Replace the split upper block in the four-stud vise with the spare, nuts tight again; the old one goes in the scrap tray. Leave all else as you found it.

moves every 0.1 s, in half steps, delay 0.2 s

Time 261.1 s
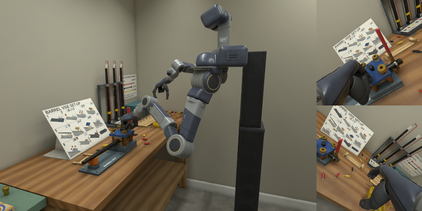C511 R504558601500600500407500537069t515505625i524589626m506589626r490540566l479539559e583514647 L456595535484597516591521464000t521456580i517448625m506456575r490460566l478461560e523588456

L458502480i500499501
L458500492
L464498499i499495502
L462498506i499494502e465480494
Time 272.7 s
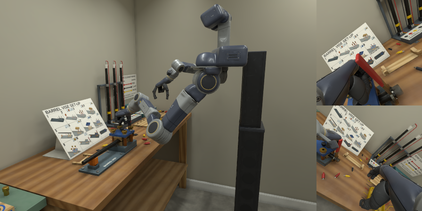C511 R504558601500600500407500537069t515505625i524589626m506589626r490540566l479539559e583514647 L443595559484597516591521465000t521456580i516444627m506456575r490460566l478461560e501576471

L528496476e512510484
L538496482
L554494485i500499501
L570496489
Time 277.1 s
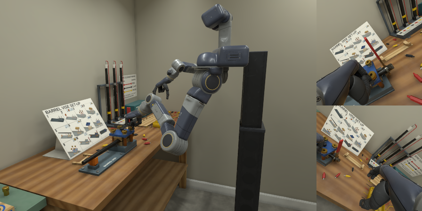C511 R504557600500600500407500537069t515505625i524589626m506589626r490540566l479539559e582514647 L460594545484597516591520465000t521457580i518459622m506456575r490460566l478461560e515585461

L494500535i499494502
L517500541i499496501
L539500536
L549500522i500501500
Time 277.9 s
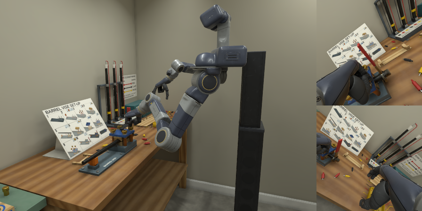C511 R504558601500600500407500537069t515505625i524589626m506589626r490540566l479539559e583514647 L460594553484597516591521465000t521456580i516447626m506456575r490460566l478461560e511583465

L501494462e515504481
L498474467i499500500e497494482
L492450467i500497501e477482486
L477454453
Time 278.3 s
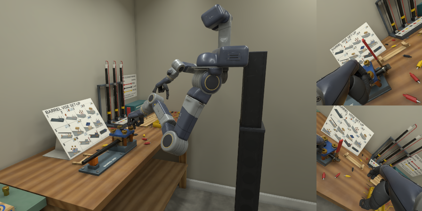C511 R504557600500600500407500537069t515505625i524589626m506589626r490540566l479539559e583515647 L463594547484597516591521465000t521456580i518454624m506456575r490460566l478461560e516586461

L463476434
L459492431
L464496440
L474496456
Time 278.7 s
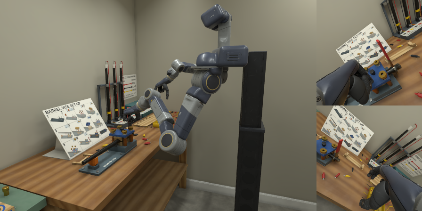C511 R504558600500600500407500537069t515505625i524589626m506589626r490540566l479539559e583514647 L458586538484597515591521465000t521456580i518453624m506456575r490460566l478461560e515584456

L482496470e501494483
L491498484e498494488
L498500492
hold
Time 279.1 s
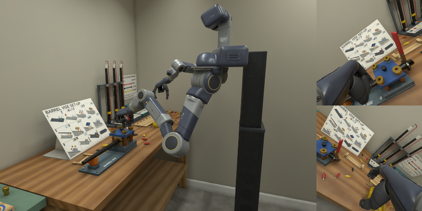C511 R504557600500600500407500537069t515505625i524589626m506589626r490540566l479539559e583514647 L451585526484597516591521465000t521456580i518454624m506456575r490460566l478461560e517583452

hold
L514504523
L525510545
L528520550
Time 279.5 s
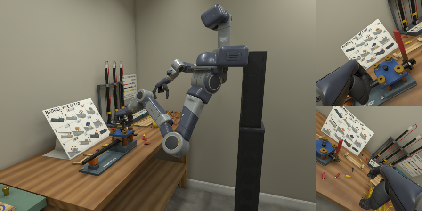C511 R504558600500600500407500537069t515505625i524589626m506589626r490540566l479539559e583514647 L450585525484597516591521465000t521456580i518454624m506456575r490460566l478461560e517583451

L524530543
L514536525e514510510
L504534501e520510498
L492522469
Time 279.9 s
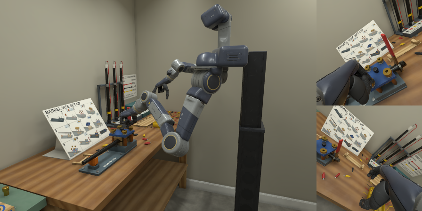C511 R504558600500600500407500537069t515505625i524589626m506589626r490540566l479539559e583514647 L455590535484598515591520465000t521456580i518454624m506456575r490460566l478461560e518585456

L482506449
L466500452
L448500462i499497501
L444498467
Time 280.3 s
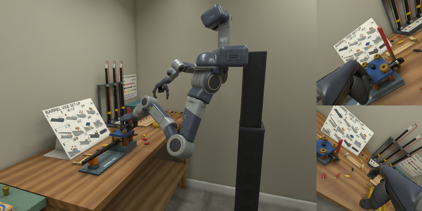C511 R504558601500600500407500537069t515505625i524589626m506589626r490540566l479539559e583514647 L455595532485597516591520464000t521456580i519457623m506456575r490460566l478461560e523587454

L439498471i498489505
L424498480i497485507
L419504502i496481509
L433506527e442468508
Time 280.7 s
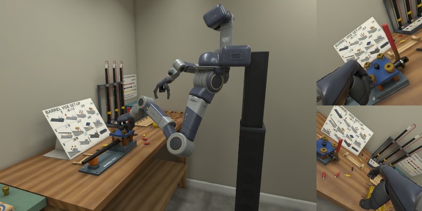C511 R505557600499600500407499537069t515505625i524589626m506589626r490540566l479539559e582514647 L450594529485598515591520464000t521458581i521470615m506456575r490460566l478461560e520585453

L448496529i499497501e449468510
L460490532i500498501
L468492537
L482496537
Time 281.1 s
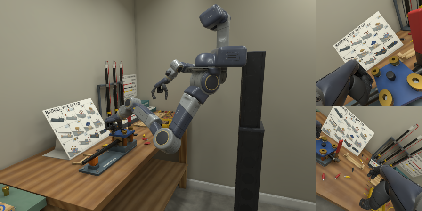C511 R502558600500600500407500537069t515505625i524589626m506589626r490540566l479539559e582515647 L433596532485598515592520465000t521456581i517454624m506456575r490460566l478461560e508579454

L502498541
L523500535
L538500528i500504499
L532500515
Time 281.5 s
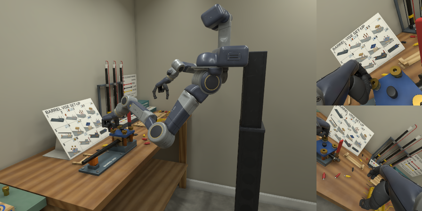C511 R503557600500600501407500537069t515505625i524589626m506589626r490540566l479539559e583514647 L429595539484598515592520465000t521456580i517449626m506456575r490460566l478461560e502575460

L518498503
Li501507498
Li501506498
Li501506498
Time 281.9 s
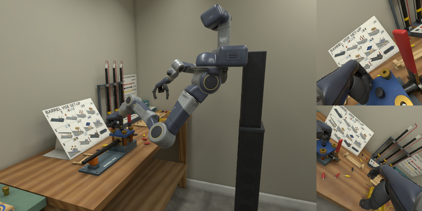C511 R504558601500600500407500537069t515505625i524589626m506589626r490540566l479539559e583514647 L434595544484597515591521465000t521456580i517450625m506456575r490460566l478461560e503577461

L504498492
L507498489
L510498486
L510498484
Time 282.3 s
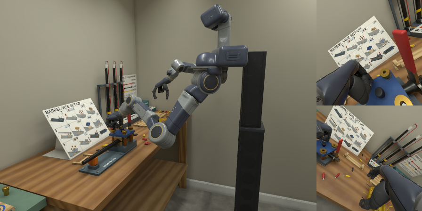C511 R504558600500600500407500537069t515505625i524589626m506589626r490540566l479539559e583514647 L434595543484597516591521465000t521456580i517452625m506456575r490460566l478461560e504577461

L510498484
L509498482
L507498481
L504498480i500501500
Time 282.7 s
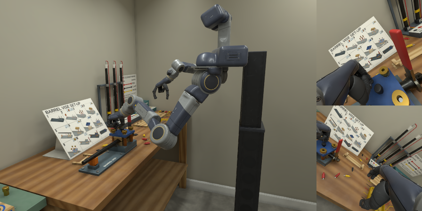C511 R504558600500600500407500537069t515505625i524589626m506589626r490540566l479539559e583514647 L436595543484597516591521464000t521456580i518454624m506456575r490460566l478461560e505578460

L502498480e503498489
L500498479
L498498480i499500500
L497498482
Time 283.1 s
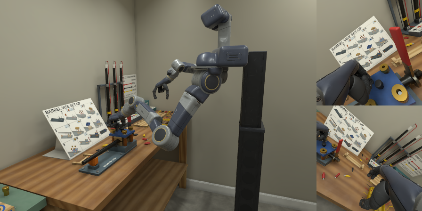C511 R504557600500600500407500537069t515505625i524589626m506589626r490540566l479539559e583514647 L437595540484597516591520465000t521456580i518457623m506456575r490460566l478461560e507579459

L493498483i499498501
L491498484i499497501
L491498484i499496502
L488498487i499495502
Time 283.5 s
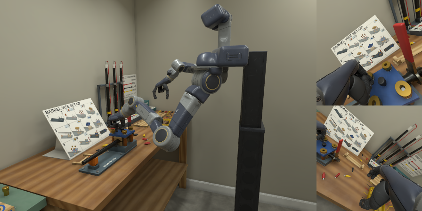C511 R504557600500600500407500537069t515505625i524589626m506589626r490540566l479539559e583514647 L437595538484597516591520465000t521456580i518458622m506456575r490460566l478461560e508579457

L486498490i498494502
L487498492i498492503
L485498492i497487505
L482498497i497485505
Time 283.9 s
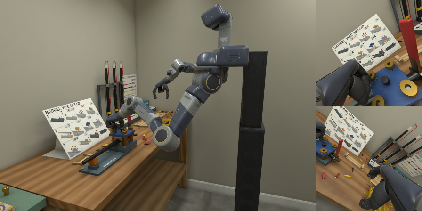C511 R504557600500600500407500537069t515505625i524589626m506589626r490540566l479539559e583514647 L435595536484598515591520465000t521457580i519461621m506456575r490460566l478461560e508578456

L484498501i497484505
L485498507i497484506
L488500510i496483505
L492500513i497486504
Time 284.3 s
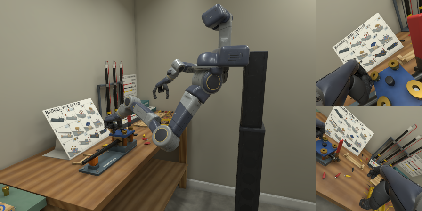C511 R504557600500600501407500537069t515505625i524589626m506589626r490540566l479539559e582514647 L433595534484598515591520465000t521456580i518459622m506456575r490460566l478461560e507578456

L496498514i497487503
L499496509i499499500
L500496506i501506499
L500498508i501508498
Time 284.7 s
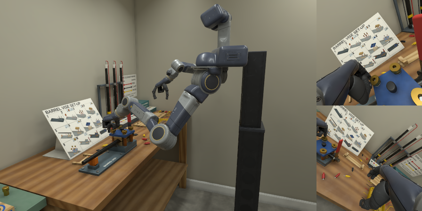C511 R503558600500600500407500537069t515505625i524589626m506589626r490540566l479539559e583514647 L430595536484598515591520465000t521456580i516442627m506456575r490460566l478461560e504576458

L501500510i501506499
L504500511i501506499
L507498510i501506499
L509498510
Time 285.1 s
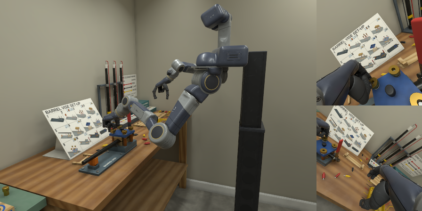C511 R504557600500600500407500537069t515505625i524589626m506589626r490540566l479539559e583514647 L430595538484598515591520465000t521456580i516445626m506456575r490460566l478461560e503576459

L514498510i501507498
L515498508
L516498505i501508498
L516500505i502510497
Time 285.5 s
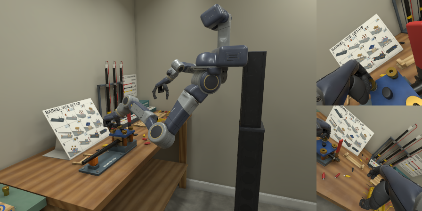C511 R503558600500600500407500537069t515505625i524589626m506589626r490540566l479539559e583514647 L430595540484597515591521465000t521456580i516445626m506456575r490460566l478461560e503576460

L519500507i502512496
L522500504i502513496
L523500499i502514496e503502495
L521500493i502515495
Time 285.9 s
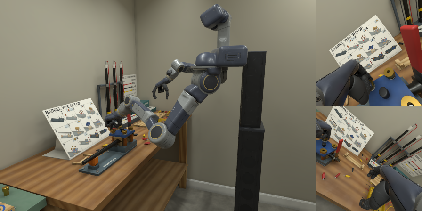C511 R503558600500600500407500537069t515505625i524589626m506589626r490540566l479539559e583514647 L432595542484597516591521465000t521456580i516444627m506456575r490460566l478461560e504576461

L519498488i502516495
L516500484
L513500481i503517494
L508498479i502510496
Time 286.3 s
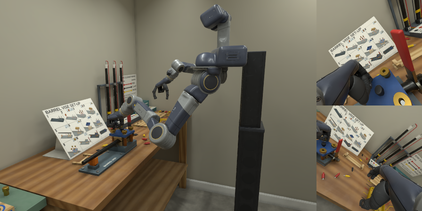C511 R504558601500600500407500537069t515505625i524589626m506589626r490540566l479539559e583514647 L435595543484597516591521465000t521456580i516446626m506456575r490460566l478461560e504577460

L505500482i501505498
L502502487i500501500
L501500489i499497501
L500498487i499497501
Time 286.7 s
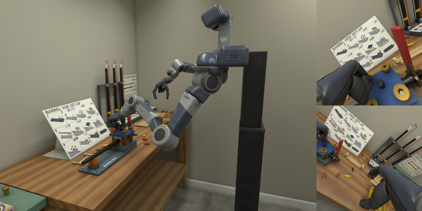C511 R504557600500600500407500537069t515505625i524589626m506589626r490540566l479539559e583514647 L437595539484597516591521465000t521457580i518459622m506456575r490460566l478461560e507578458

L498498486
L493500485i499497501
L491500486i499496501
L488500487i499495502
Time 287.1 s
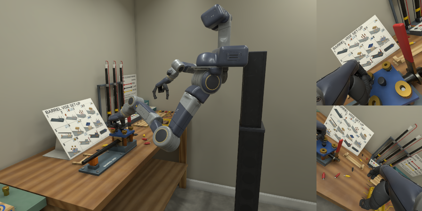C511 R504558600500600500407500537069t515505625i524589626m506589626r490540566l479539559e583514647 L437595538484598516591520465000t521457580i518457623m506456575r490460566l478461560e508579457

L486498488i499494502
L484498488
L483500493i498491503
L481498493i498490504
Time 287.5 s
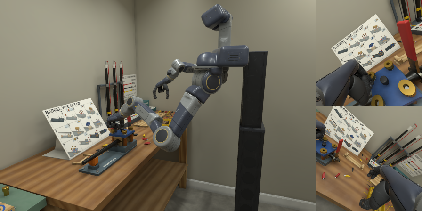C511 R504557600500600500407500537069t515505625i524589626m506589626r490540566l479539559e583514647 L436595536484598515591520465000t521457581i518459622m506456575r490460566l478461560e508579456

L479498494i498488504
L478498496i497485505
L479500500i497481507
L482500503i496477509
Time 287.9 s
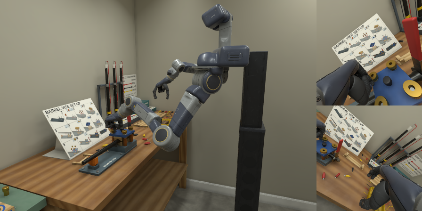C511 R504557600500600500407500537069t515505625i524589626m506589626r490540566l479539559e582515647 L434595535484598515591520464000t521457581i519464619m506456575r490460566l478461560e507578456

L484500509i495475510
L484500516i495473510
L499502503500500500500
Li495472509
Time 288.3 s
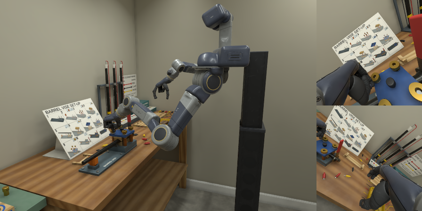C511 R504557599500600501407500537069t515505625i524589626m506589626r490540566l479539559e582515647 L432595534484598515591520465000t521457580i520466618m506456575r490460566l478461560e505577457

Li495472507
hold
Li499497500
Li501509498
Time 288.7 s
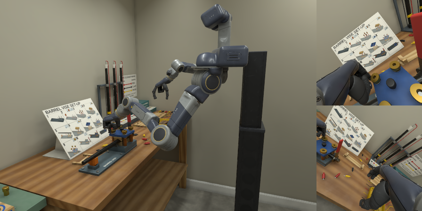C511 R503558600500600500407500537069t515505625i524589626m506589626r490540566l479539559e582515647 L431596535485598515591520464000t521456580i515440627m506456575r490460566l478461560e505577457

Li502512498
L490496501
L478492509i501506498
L479486507i501506498
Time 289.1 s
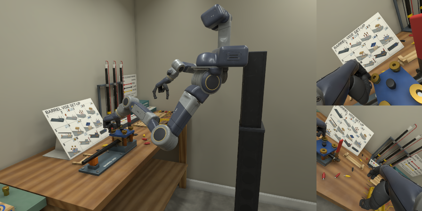C511 R504557600500600500407500537069t515505625i524589626m506589626r490540566l479539559e583514647 L431595535484598515591520465000t521456580i516443627m506456575r490460566l478461560e506577457

L489480499i501505498
L505472503i501504499
L519462513i500503499
L534470527
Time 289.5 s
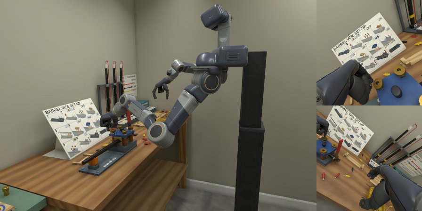C511 R503558600500600500407500537069t515505625i524589626m506589626r490540566l479539559e583514647 L427593536485598515591520465000t521456580i517451625m506456575r490460566l478461560e502575458

L548488539i500499501e495500516
L551498541i500499501
L544500534i500499501
L532500523
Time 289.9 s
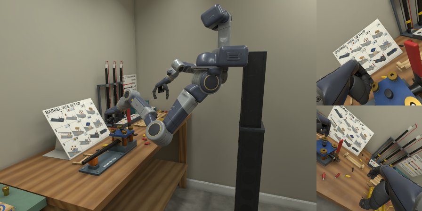C511 R504557600500600500407500537069t515505625i524589626m506589626r490540566l479539559e583514647 L434587541484598515591520465000t521456580i517454624m506456575r490460566l478461560e500574460

L524500518
L513498508
L507498502
hold
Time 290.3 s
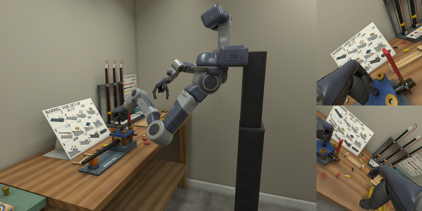C511 R504558600500600500407500537069t515505625i524589626m506589626r490540566l479539559e583514647 L441587547484598515591520465000t521456580i518453624m506456575r490460566l478461560e501575464

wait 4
L501500497
hold
hold
L500514500
L499530503
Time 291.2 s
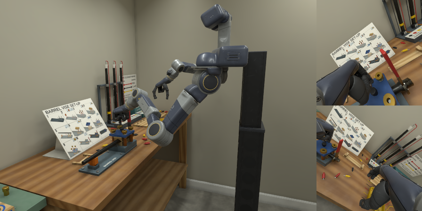C511 R504558600500600500407500537069t515505625i524589626m506589626r490540566l479539559e583514647 L442587548485598515591520465000t521456580i518454624m506456575r490460566l478461560e501575464

L499534503
L495526506501498502500
L476514518
L460506533e466474525
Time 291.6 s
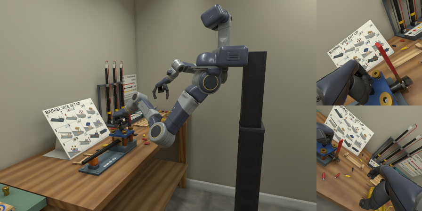C511 R504558600500600500407500537069t515505625i524589626m506589626r490540566l479539559e583514647 L441593549485598515591520465000t521456580i518454624m506456575r490460566l478461560e503577464

L477500539i499498501e470476526
L508500546e485488526
L533498538i500499500
L547498523i500503499
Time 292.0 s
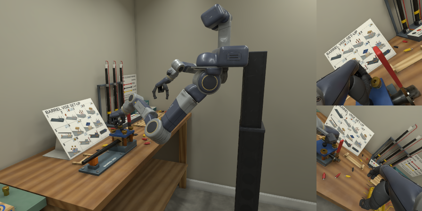C511 R503557599500600501407500537069t515505625i524589626m506589626r490540566l479539559e582514647 L435595553484598515592520466000t521456580i517452625m506456575r490460566l478461560e499574468

L549498503i501507498
L538498482i502511497
L516500464i502513496
L494500454i501509497
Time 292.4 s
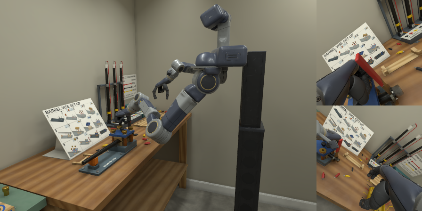C511 R504558601500600500407500537069t515505625i524589626m506589626r490540566l479539559e583514647 L443595559484597515591521465000t521456580i516445627m506456575r490460566l478461560e500575471

L474500458
L461500470
L472500484i499495502
L487500493i499494503
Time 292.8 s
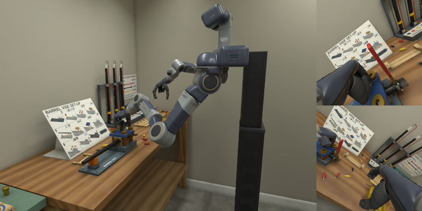C511 R504557600500600500407500537069t515505625i524589626m506589626r490540566l479539559e583514647 L442595551484597515592521465000t521456580i519460621m506456575r490460566l478461560e503577466

Li499493503
Li499493502
L503498501
Li499496501
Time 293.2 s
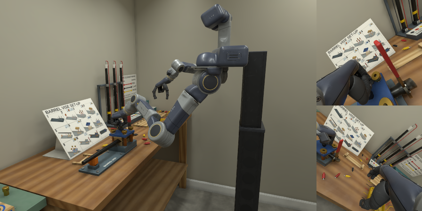C511 R504558600500600500407500537069t515505625i524589626m506589626r490540566l479539559e582514647 L438595550484598515592521466000t521456580i518456623m506456575r490460566l478461560e502577465

L500498506
L497498511
L495498512i499495502
L495498512
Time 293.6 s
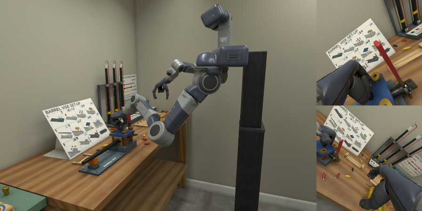C511 R504557600500600500407500537069t515505625i524589626m506589626r490540566l479539559e583514647 L438595550484598515592520466000t521456580i518455623m506456575r490460566l478461560e502576466

L497498516i499494502
L499498517i499495502
L503498516
L504498513
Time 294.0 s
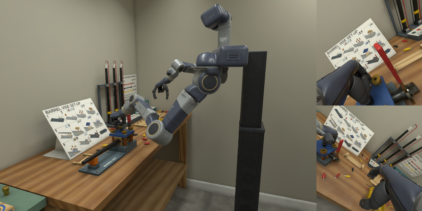C511 R503557600500600500407500537069t515505625i524589626m506589626r490540566l479539559e583514647 L436595552484598515592520466000t521456580i517451625m506456575r490460566l478461560e501575467

L506498513i500501500e491492505
L509498514
L509498514i500502499
L510498512i501505499
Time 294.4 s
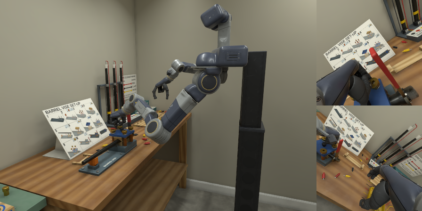C511 R504558600500600500407500537069t515505625i524589626m506589626r490540566l479539559e583514647 L436595555484598515592521466000t521456580i516447626m506456575r490460566l478461560e499574469

L511498509i501506498
L515498508i501509497
L517498507
L519498507i502511497
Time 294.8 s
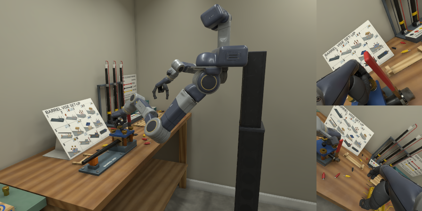C511 R503558600500600500407500537069t515505625i524589626m506589626r490540566l479539559e583514647 L437595557484598515592521466000t521456580i516446626m506456575r490460566l478461560e499574470

L520498504i502512496
L519498500i502512496
L518498497i502513496
L517498493i502514496
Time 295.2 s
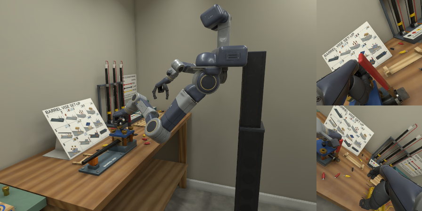C511 R503558600500600500407500537069t515505625i524589626m506589626r490540566l479539559e583514647 L439595559483597515591521465000t521456580i516445627m506456575r490460566l478461560e499574471

L517498488
L516498484i502515495
L513498481i502515495
L510498478i502513495
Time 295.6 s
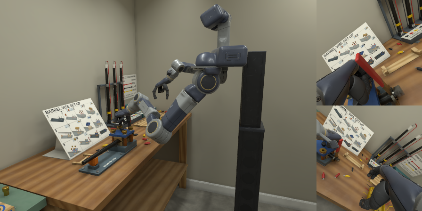C511 R504558601500600500407500537069t515505625i524589626m506589626r490540566l479539559e583514647 L442595560484597516591521465000t521456580i517446626m506456575r490460566l478461560e500575471

L503498476i501508497
L500500481i500501499
L500500485
L498500486i500499500
